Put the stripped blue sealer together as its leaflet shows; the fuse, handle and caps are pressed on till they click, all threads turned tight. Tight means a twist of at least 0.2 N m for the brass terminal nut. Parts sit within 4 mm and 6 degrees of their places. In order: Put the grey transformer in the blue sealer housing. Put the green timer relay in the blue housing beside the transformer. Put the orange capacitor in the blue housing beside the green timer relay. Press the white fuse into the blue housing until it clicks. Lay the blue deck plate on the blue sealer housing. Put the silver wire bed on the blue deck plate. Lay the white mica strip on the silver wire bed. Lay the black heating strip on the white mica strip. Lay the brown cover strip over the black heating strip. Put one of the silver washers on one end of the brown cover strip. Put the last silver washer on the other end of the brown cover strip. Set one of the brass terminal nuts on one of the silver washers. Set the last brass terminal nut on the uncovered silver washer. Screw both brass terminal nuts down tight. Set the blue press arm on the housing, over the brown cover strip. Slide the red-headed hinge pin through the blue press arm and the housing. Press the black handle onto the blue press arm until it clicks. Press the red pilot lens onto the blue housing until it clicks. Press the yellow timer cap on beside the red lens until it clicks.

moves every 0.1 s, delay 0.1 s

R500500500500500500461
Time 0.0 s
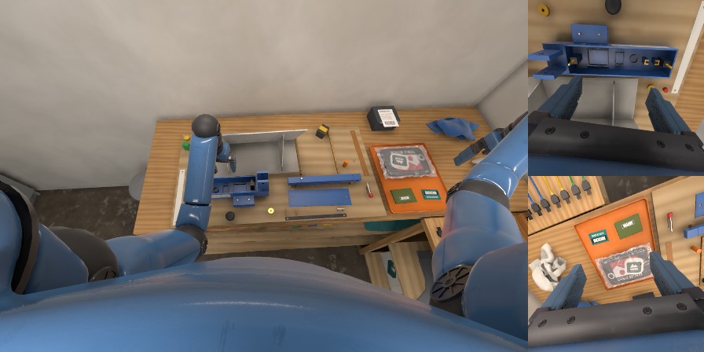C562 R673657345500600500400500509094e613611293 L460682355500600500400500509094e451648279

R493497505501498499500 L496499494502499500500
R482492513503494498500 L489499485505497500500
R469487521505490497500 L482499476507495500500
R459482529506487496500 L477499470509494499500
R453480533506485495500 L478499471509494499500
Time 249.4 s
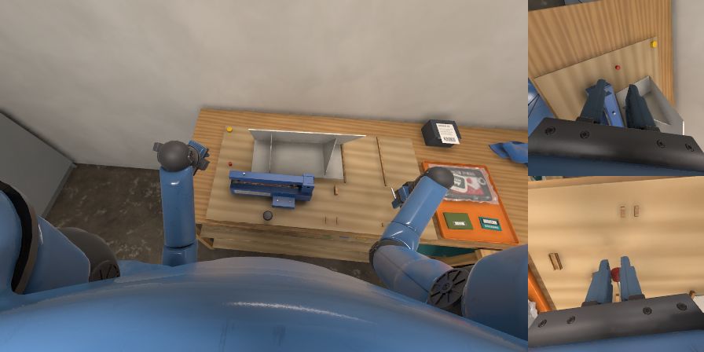C562 R630709328500600500400500496017e579645269 L449662352500587550550457575032e448651254

R439499517500493500500
R444500516500493501500
R456501512500495501500
R470501508500497501500
R484500504
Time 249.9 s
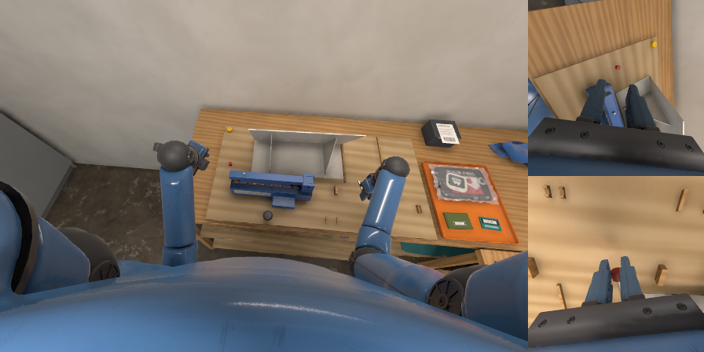C562 R601708336501600500401500484017e567648265 L449662352500587550550457575032e449651254

hold
R500500500
hold
hold
B499505493
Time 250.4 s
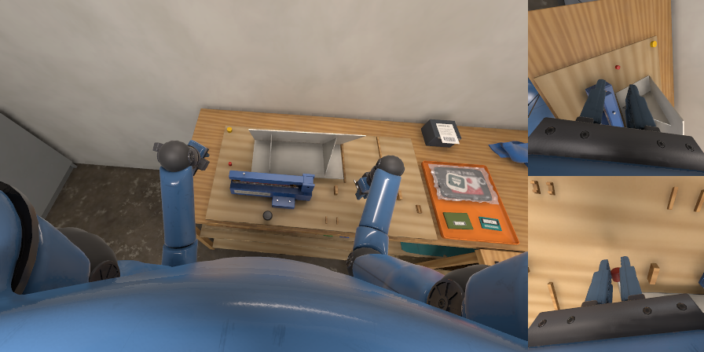C562 R599708337500600500401500484017e565648265 L448662352500587550550457575032e448651254

B496513480
B493523465
B490531453
B489537442
B488542435
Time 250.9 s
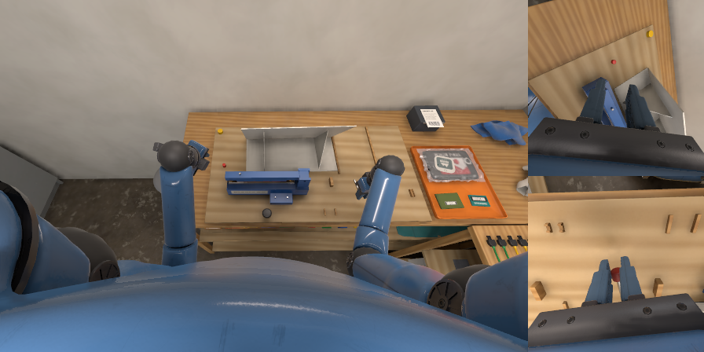C562 R598709337500600499401499484017e566648267 L448662352499587550550457575032e449651253

B488545430
B487546429
B488545429
B489542434
B490537441
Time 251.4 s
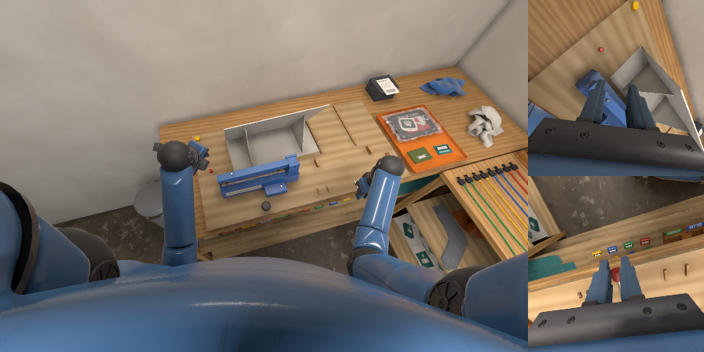C562 R599708337500600500401500484017e567648267 L449662353500587550550457575032e450651254

B491531451
B493523463
B495514477
hold
hold
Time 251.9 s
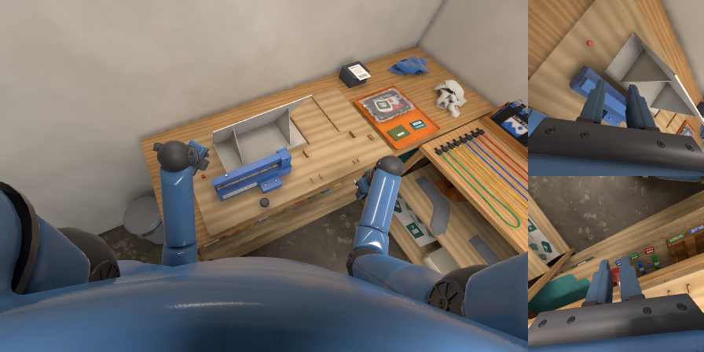C562 R599708337500600500401500484017e567648265 L449662353500587550550457575032e450651254

hold
hold
hold
hold
R487495503500499500500 B500500500
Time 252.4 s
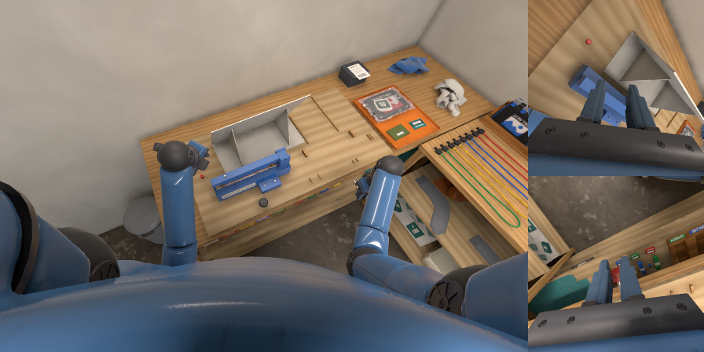C562 R599708337500600500401500484017e565648265 L448662352499587550550457575032e448651254

R475492507500497500500
R463489510500495500500
R453486513500495500500
R446485514500494500500
R444485515500494501500
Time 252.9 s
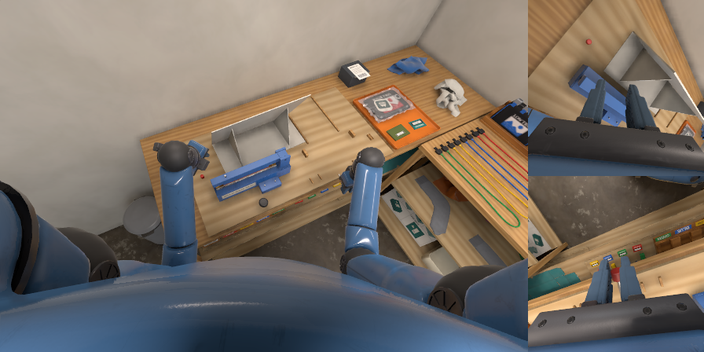C562 R580703342501600500403501477017e561649265 L448662352499587550550457575032e448651254

R444486515500494501500
R444489515500493501500
R443492516500493501500
R444494516500494501500
R449495514500495500500
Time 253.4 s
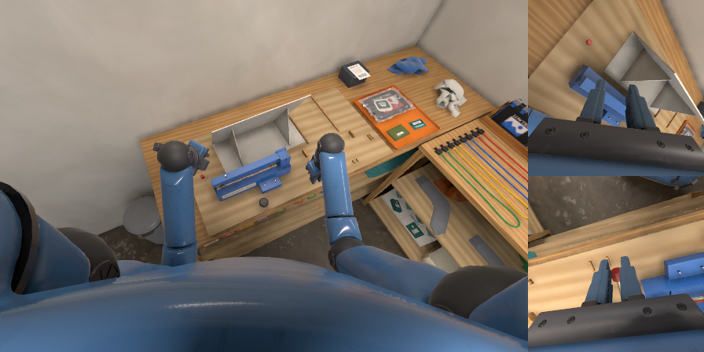C562 R549697351500600499406500465017e555647271 L448662352500587550550457575032e448651254

R456497512500495500500
R471503508
R486508504501498501500
R496506501
hold
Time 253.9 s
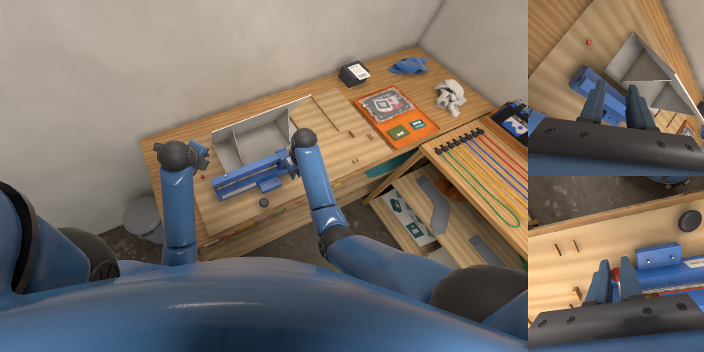C562 R532698355500600500409500458017e549645277 L449662352500587550550457575032e449651254

hold
R500500500
hold
R500500501
R500500503
R499500505
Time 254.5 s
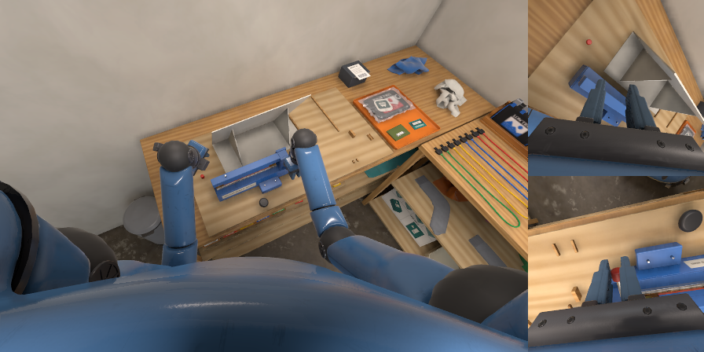C562 R532698356500600500409500458017e549645278 L449662352500587550550457575032e448651254

R497500506
R498500504
hold
R500499500
hold
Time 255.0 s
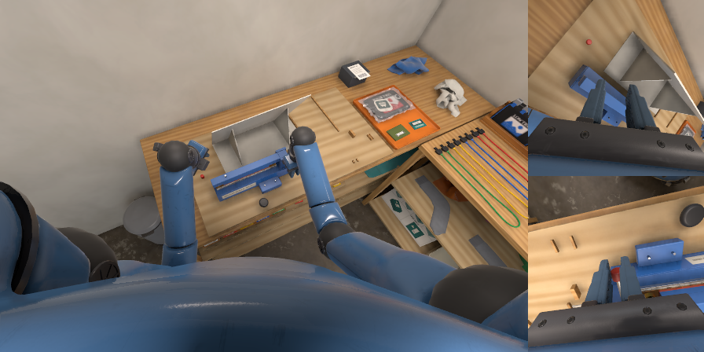C562 R531699358500600500409500458017e548644280 L449662352500587550550457575032e448651254

hold
R500500500
R499500503
R497500507
R496499507
R498499504
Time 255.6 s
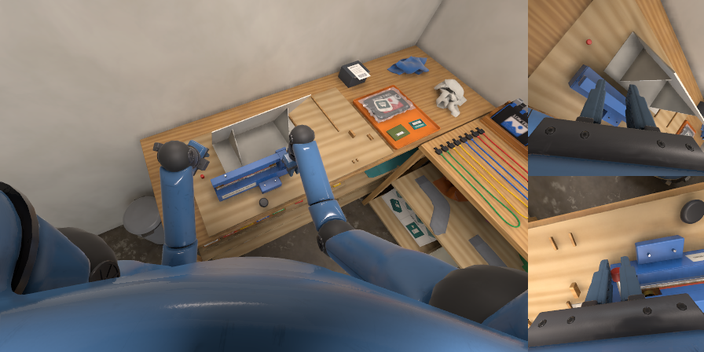C562 R531699360500600500409500458017e548643281 L448662352500587550550457575032e448651254

hold
hold
hold
hold
hold
R500500499
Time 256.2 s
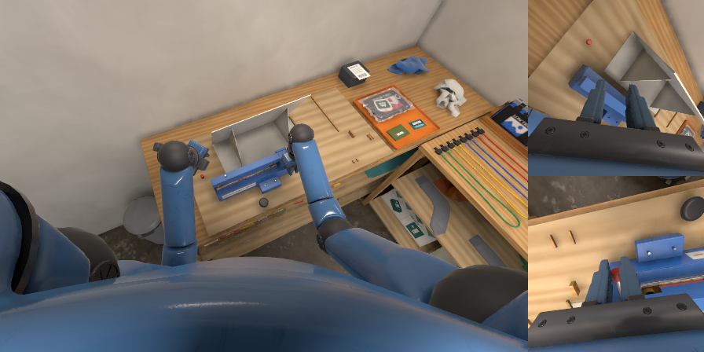C562 R530698360500600500409500458017e547642282 L449662352500587550550457575032e448651254

hold
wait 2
R497500507
R493500514
R492499516
R493499515
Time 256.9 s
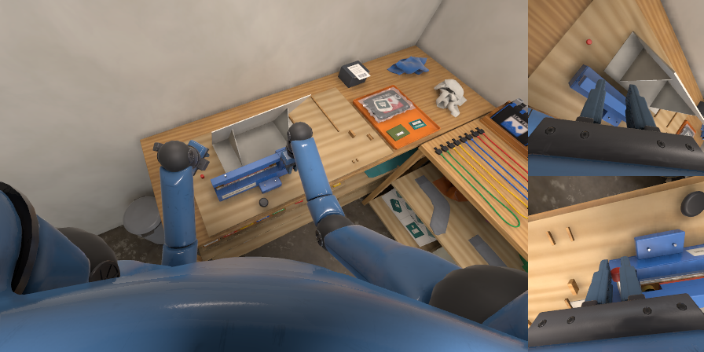C562 R529699363500600500409500458017e546641286 L448662353500587550550457575032e448651254

R496499509
hold
hold
hold
R500500500
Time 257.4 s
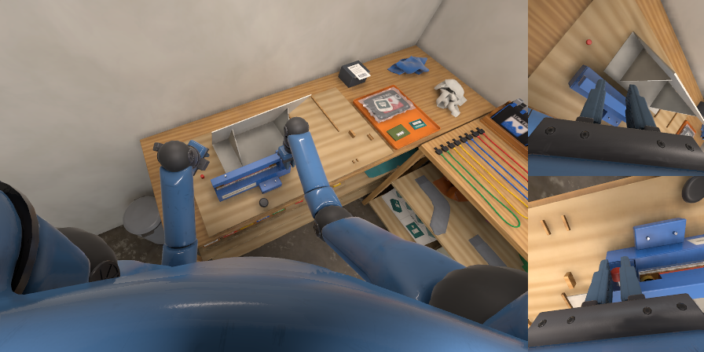C562 R527698367500600500409500458017e545638289 L449662352500587550550457575032e448651254

R499500501
R497500505
R496499509
R497499507
hold
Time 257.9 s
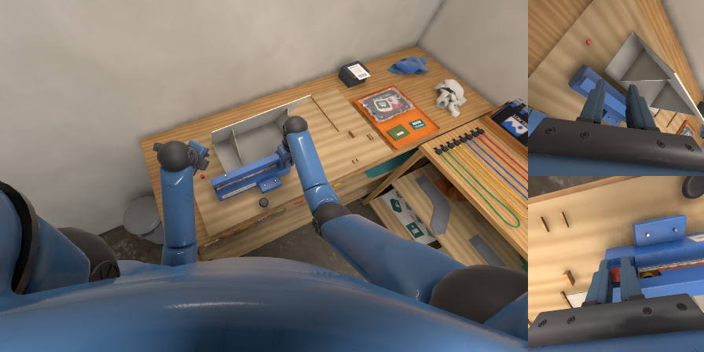C562 R526698369500600500409500458017e544637292 L449662353500587550550457575032e448651254

hold
R500500500501500501510
R500500500501500500507
hold
R500499500500500500500
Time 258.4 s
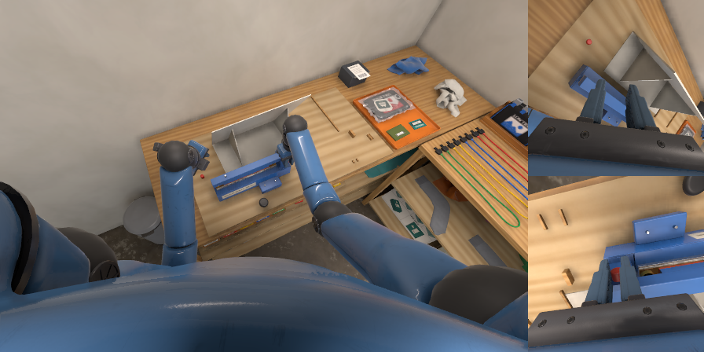C562 R526699370500600500409500458017e544637292 L448662352500587550550457575032e448651254

hold
R500500500
hold
hold
hold
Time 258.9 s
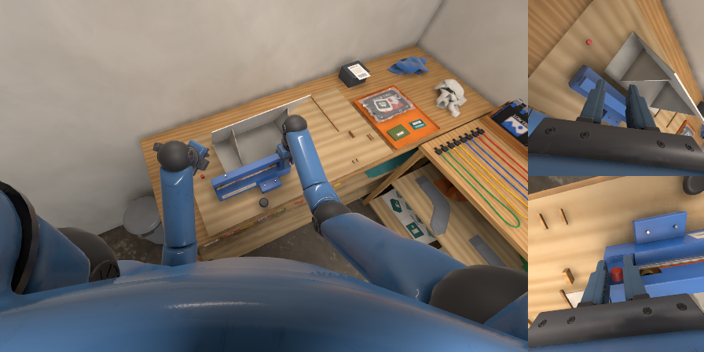C562 R526698370500600500409500458024e544637292 L449662352500587550550457575032e448651254

R500486500 L487500496500496500500
R499473498 L472500492499492500500
R494475491500497500500 L458500489499487500500
R487485482500492500531 L448499486499484500500
R477500468500486500500 L442499484499482500500
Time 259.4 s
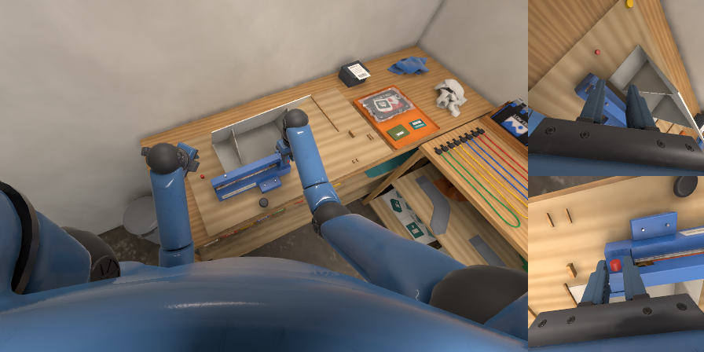C562 R525690368500600501410500457024e544638290 L437662350494587549541458581032e448651252

R469514456499481500500 L440499483500482500500
R467524452499479500500 L442499484501483501500
R468529454500479500500 L447499485501484501500
R470532457500481500500 L459500489501487501500
R474532463499484500500 L472500493500491501500
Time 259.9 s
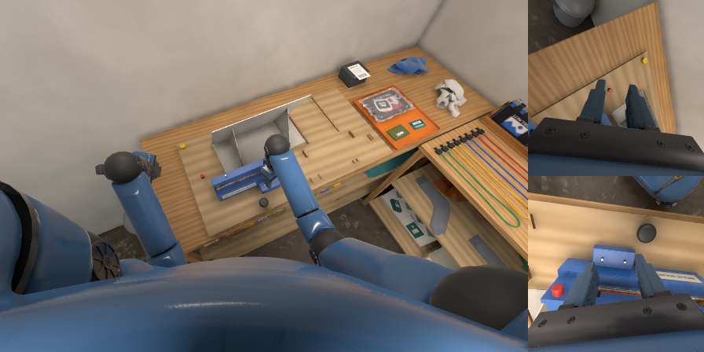C562 R509698346500600500430500429055e542645274 L406662341479587545513457589032e449651253

R484530476499490500500 L486499497500495501500
R493524489500495501500
R498513497 L500500500
hold
hold
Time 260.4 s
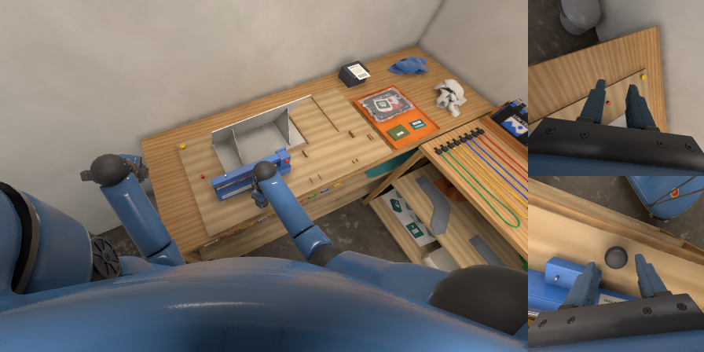C562 R501712335500600500443500418055e542648266 L399662339475587543506457590032e448651254

hold
hold
hold
hold
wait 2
R499510500
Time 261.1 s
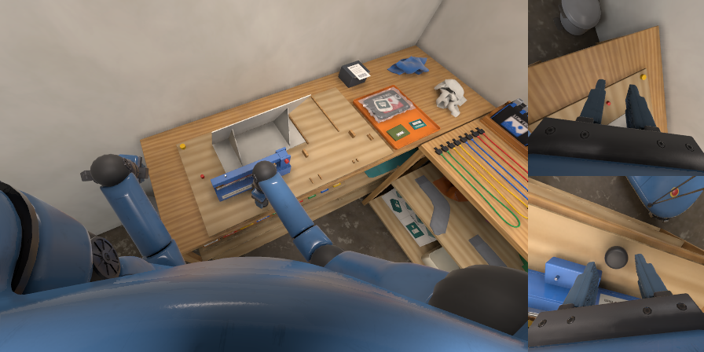C562 R501712335500600500443500418055e542647266 L399662339475587543506457590032e448651254

R499521500500500499500
R499523500
R500519500
R500511500
hold
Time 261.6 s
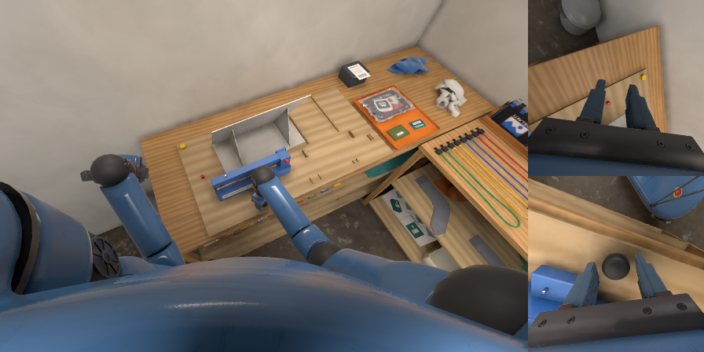C562 R501721335501600500443500418055e541647268 L399662339475587543506457590032e448651254

hold
R501499499500500500460
R501499499500500500460
R500500500500500500460
hold
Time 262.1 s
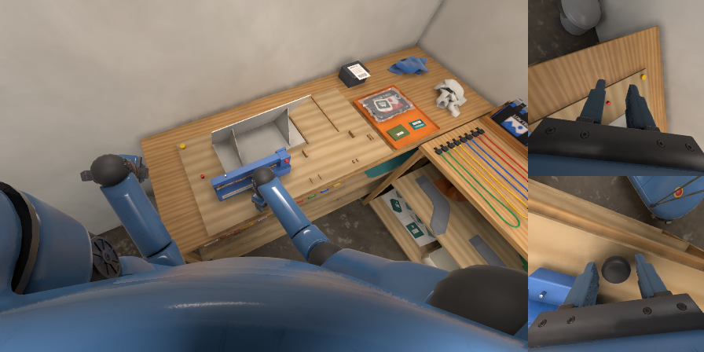C562 R501722335500600500443500418055e541647268 L399662339475586543506457590032e448651254

R500500500500500500460
R500499500500500500490
R500499500500500500490
R500500500500500500490
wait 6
R500487500
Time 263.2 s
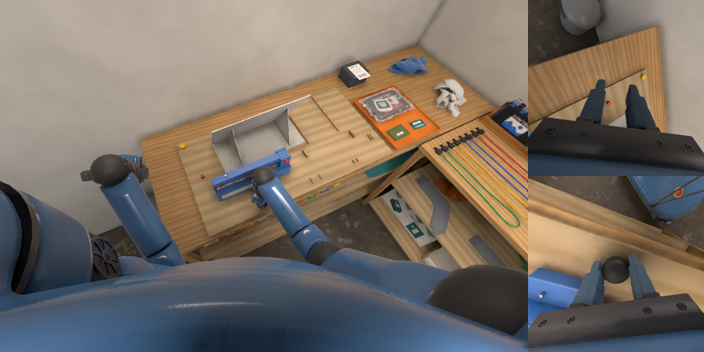C562 R501722335501600500443500418038e541647268 L399662339475586543506457590032e448651254

R499474500
R494463503500498500500
R486456506500497500500
R478452511500496500500
R472453514499495500500
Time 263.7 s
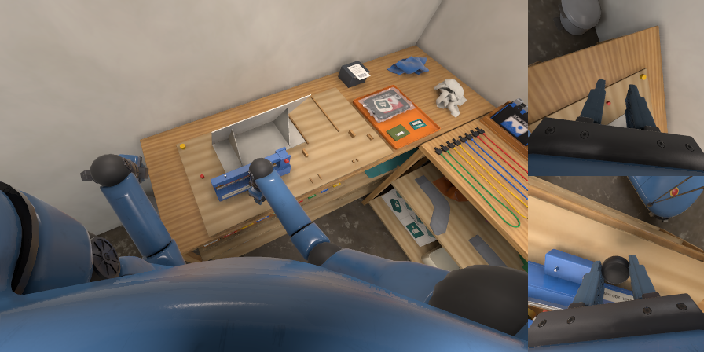C562 R498707337500600500445500417038e540647269 L399662339475586543506457590032e448651254

R468454515499494500500
R466457516500493500500
R462466518500493500500
R458475519500492500500
R458485519500492501500
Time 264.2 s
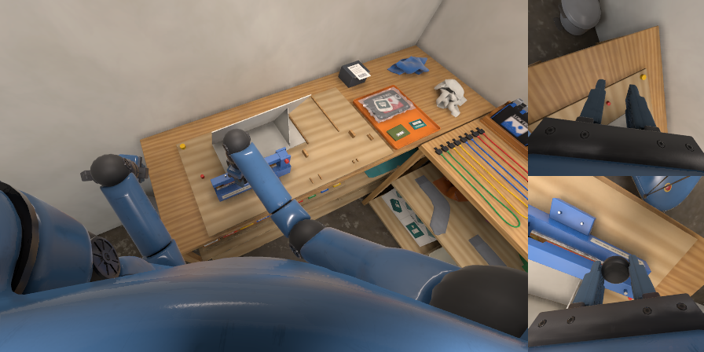C562 R480683345501600500455500411038e527638282 L399662339475586543506457590032e448651254

R462493518500493501500
R475501512500495501500
R488507505
R497507501
R500502500501500500500
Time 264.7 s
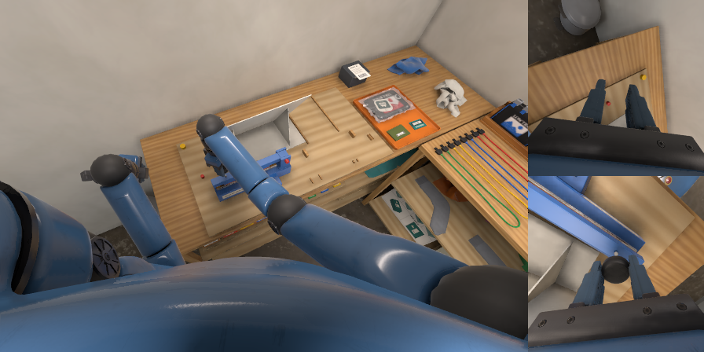C562 R464681353500600499465499406038e516626292 L399662339475587543506457590032e448651254

hold
hold
R500507500
R500515500
R501516500
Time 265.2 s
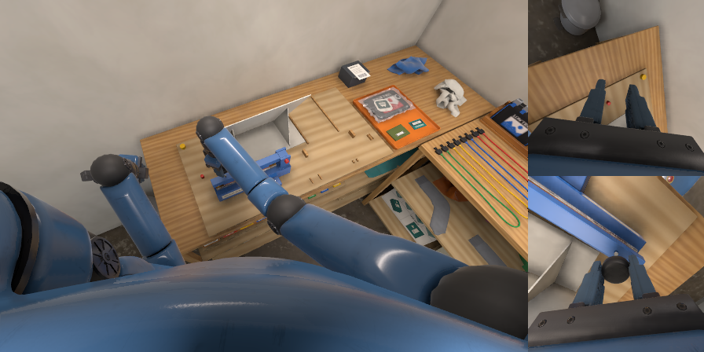C562 R463682353500600500465500406038e515626292 L399662339475586543506457590032e448651254

R501514500
R500511500500500500500
R500509499
R500505500
R500502500
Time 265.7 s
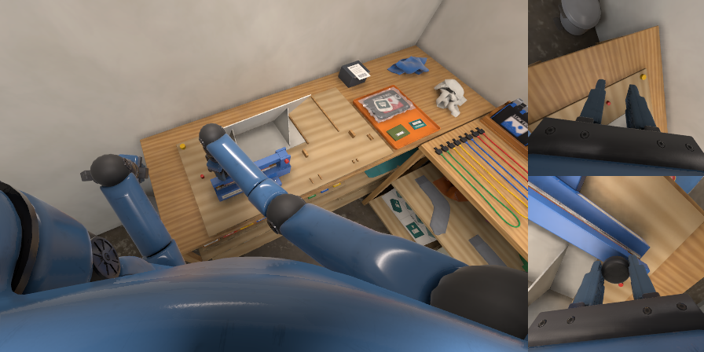C562 R463690353500600500465500406038e515626292 L399662339475586543506457590032e448651254

hold
hold
R500506499
R501512499
R501514499
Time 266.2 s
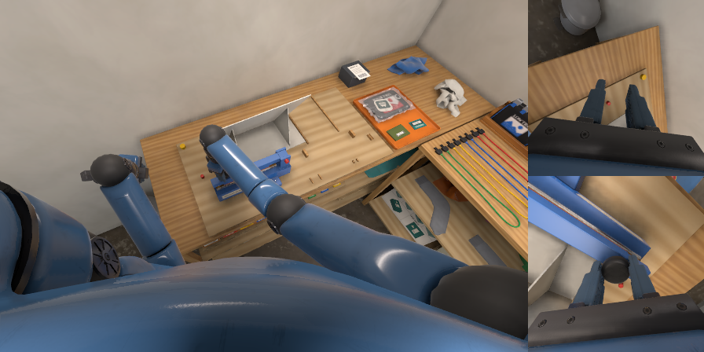C562 R463691353500600500465500406038e515626292 L399662339475586543506457590032e448651254

R501517499
R501518499
R501517499
R501510500
R501502500
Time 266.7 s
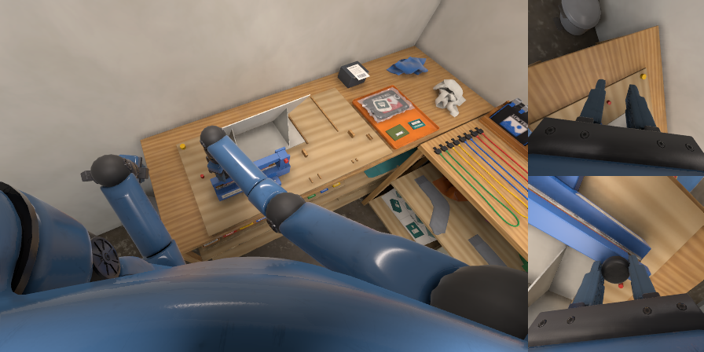C562 R463692354500600500465500406038e514625294 L398662340475586544506456590032e447652255

R501501500
hold
hold
hold
R500497500
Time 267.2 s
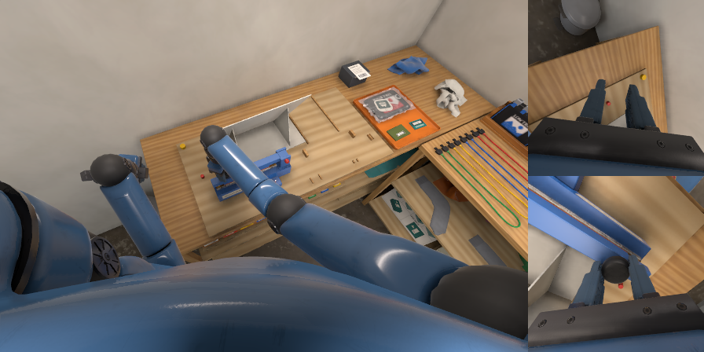C562 R464692353500600500465500406038e515626292 L399662339475587543506457590032e448651254

R500494501
R500494501
hold
hold
hold
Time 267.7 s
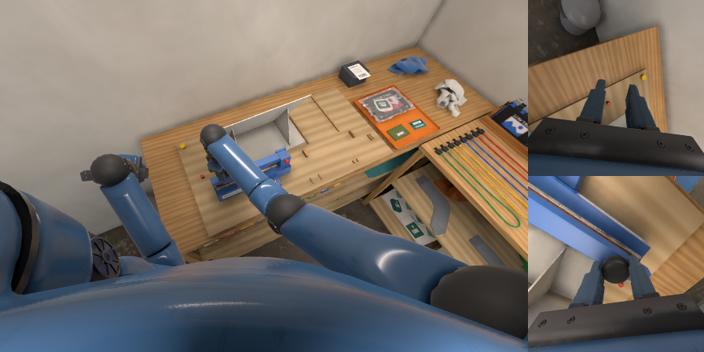C562 R464690353500600499465499406038e515626292 L399662339475587543506457590032e448651254

R500501500
R500504500500500499510
R499503499500500500508
hold
hold
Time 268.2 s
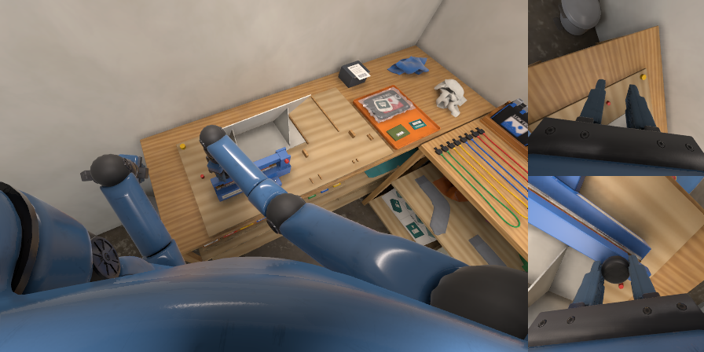C562 R464691353501600500465500406038e515626292 L399662339475587543506457590032e448651254

R501500500
hold
hold
hold
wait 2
R500486499 L513501500494501497497
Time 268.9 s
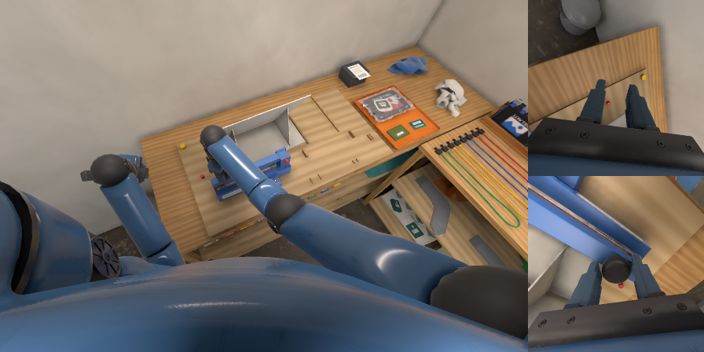C562 R464691353500600500465500406046e515626292 L399662339475587543506457590032e448651254

R502473499 L527505501489502494500
R511473498500502500500 L535512506485502493500
R523481495500505500500 L538520511484503492500
R540493491500510500500 L534530518486502492500
R556503488500513500500 L529539524489502493500
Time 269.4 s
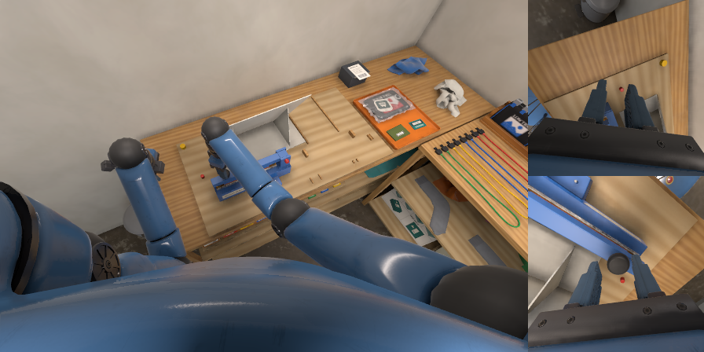C562 R469681352500600500462500408046e519630290 L413667342485596525506475597029e445651262

R563507486499515499500 L524544527491502495500
R564507485499515499500 L520547529493501496500
R564508486500515500500 L519548530494501496500
R564508486500515500500 L518548530494501496500
R564508486499515499500 L517546529495501496500
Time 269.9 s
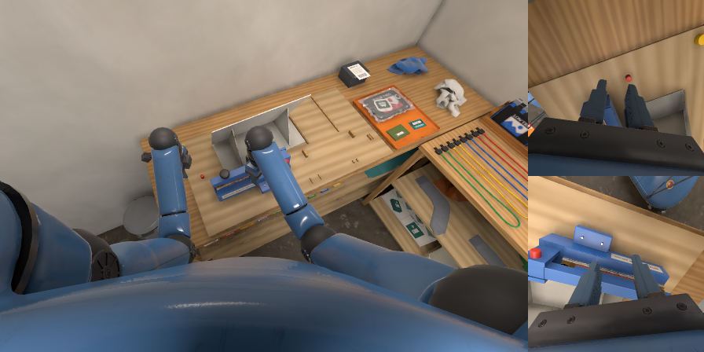C562 R501683345499600500438500421046e538644276 L426692357495600508507493600029e444649275

R564508486499515499500 L515542525496501496500
R564508486500515499500 L509534516497501498500
R565508485500515499500 L503524507
R565507485500515499500 L501512502
R564507485500515499500 L500503500
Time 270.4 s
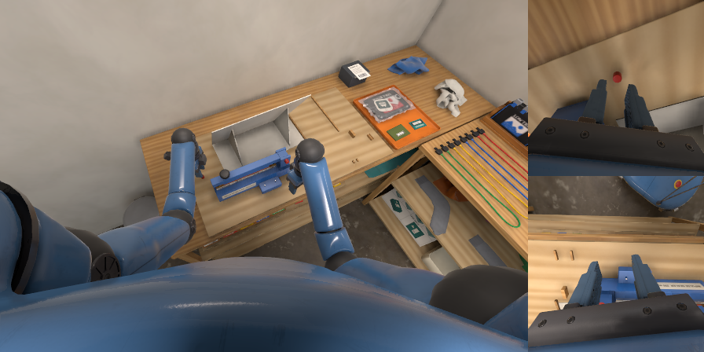C562 R536687336499600500419499442046e552650261 L432713367499600499508501600029e443644289

R561507486500514499500
R557507487500513499500
R545506490500511499500
R531504494500508499500
R517502497
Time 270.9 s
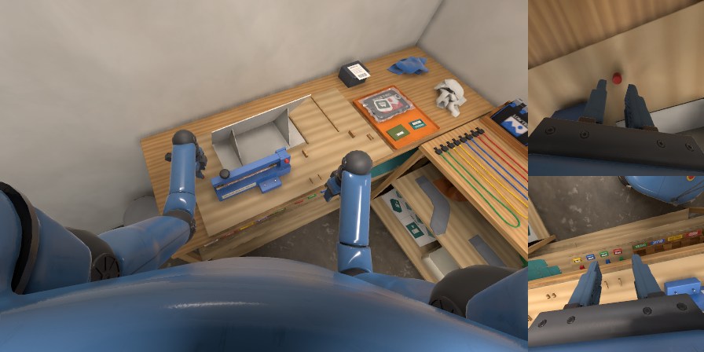C562 R567691330499600500407500464046e557651253 L432714367499600500508500600029e443644289

hold
hold
hold
L499511500500500499500
L499522500
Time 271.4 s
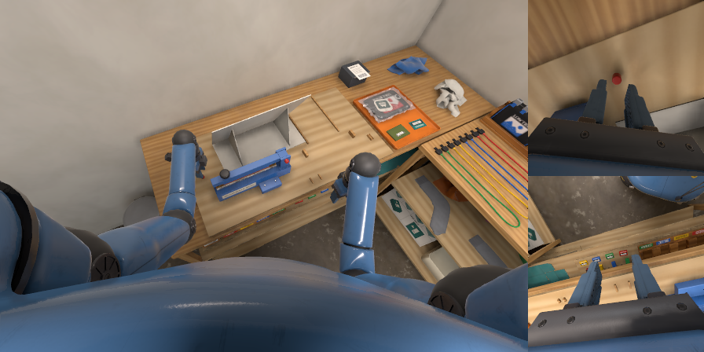C562 R571691329500600500406500467046e557651252 L432714367499600500508500600029e444644289

R500500500 L500523501
L500518501
L500510500
hold
hold
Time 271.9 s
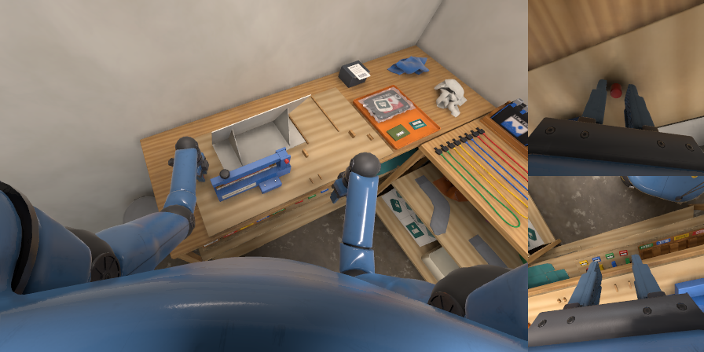C562 R571691329500600500406500467046e557651252 L432724367500600500508500600029e443643291

L500499499500500500471
hold
L500500500
hold
hold
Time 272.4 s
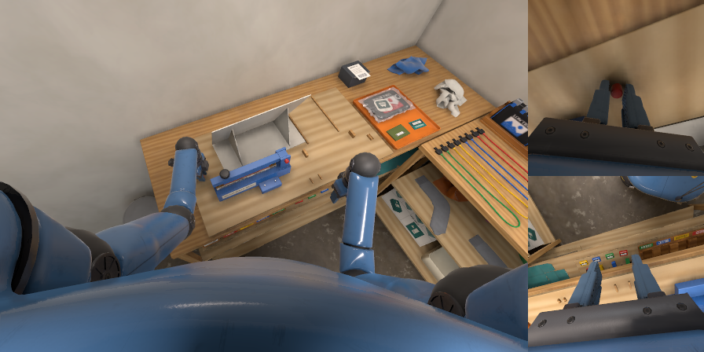C562 R571691329500600500406500467046e557651252 L432724367500600500508500600015e443643291

hold
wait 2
L500487501502500500500
L501472501504500500500
L507460499509502501500
L514451497513504502500
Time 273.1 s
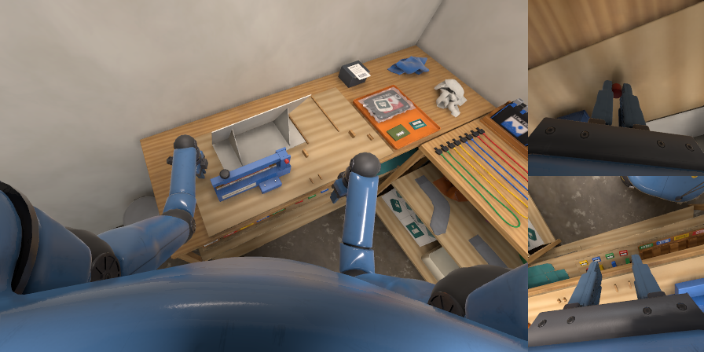C562 R571691329500600500406500467046e557651252 L432718368500600503508497600015e443644288

L522447494512506501500
L529447492509508500500
L533450491507510500500
L537454492507511500500
L543460493507512500500
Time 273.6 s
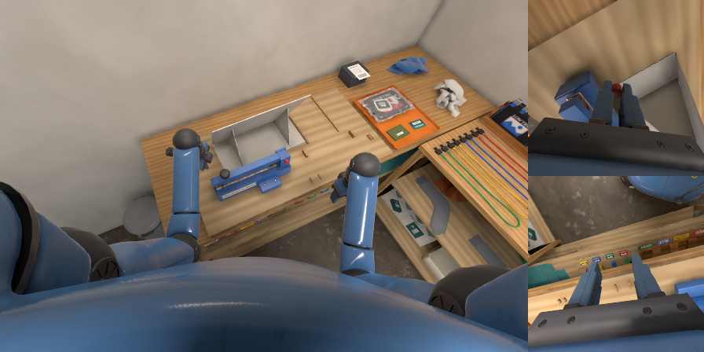C562 R571691329500600500406500467046e557651253 L445690365500597523521477595015e448649273

L548465493507514500500
L552475492506515500500
L555486493504516500500
L555501494500516501500
R500500500 L555513495496516502500
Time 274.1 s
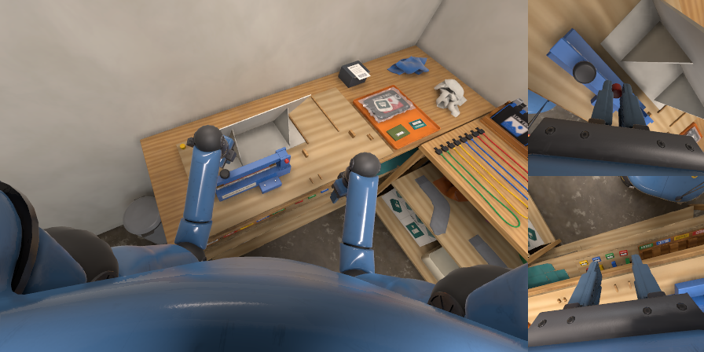C562 R571691329500600500406500467046e557651252 L471674361507594534545467583015e452650269

L554524496493515503500
L551532497492514503500
L546538497491512504500
L541542498490511505500
L538543499490510505500
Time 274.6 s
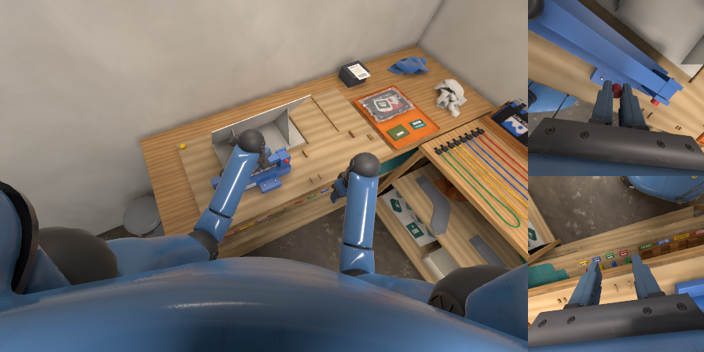C562 R571691329500600500406500467046e557651252 L500688358508598519567480571015e460647277

L533541499491508504500
L521533499491505504500
L510524499492503504500
L503512499
L500504499499500501500
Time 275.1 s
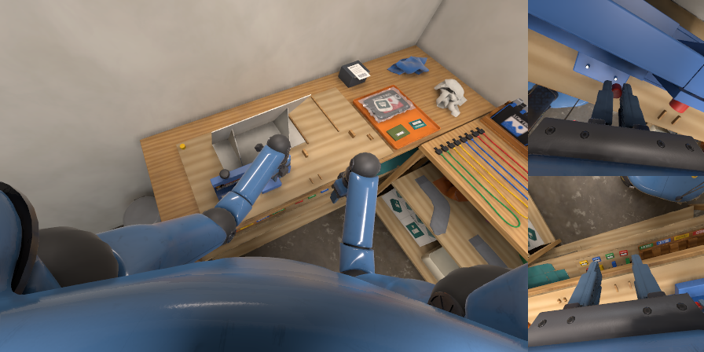C562 R571691329500600500406500467046e557651252 L514707358500600501577499564015e471640290

L499500499
hold
hold
L499505500
L498510501499500499500
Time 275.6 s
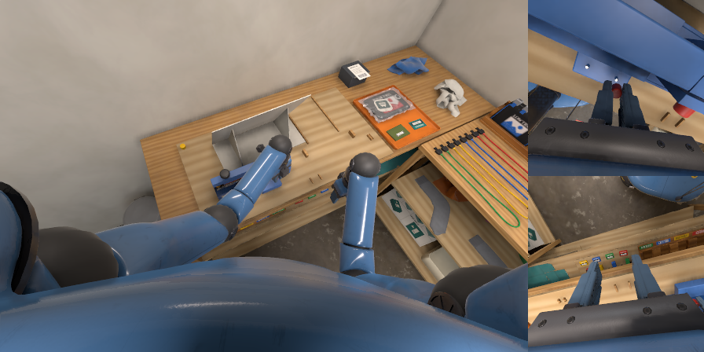C562 R571691329500600500406500467046e557651252 L514708358500600500577500564015e472640291

L498511501
L500509500
L500508499
L500508500
L500505500
